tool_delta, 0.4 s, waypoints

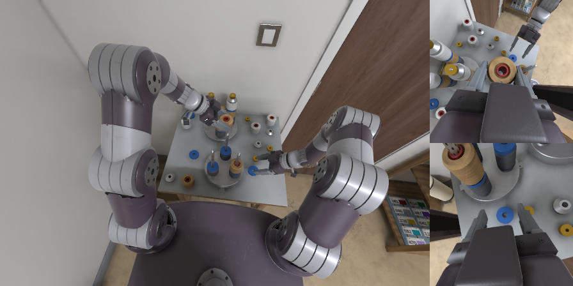R 207 757 364, -69 70 19, 28 1 96, 68. L 44 539 450, 70 71 5, 6 1 -100, 58. Base. Camera 838, 0 84 54, 100 0 0

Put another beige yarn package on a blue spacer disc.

R500500500500500500500 L508508507500501500494 B500500500
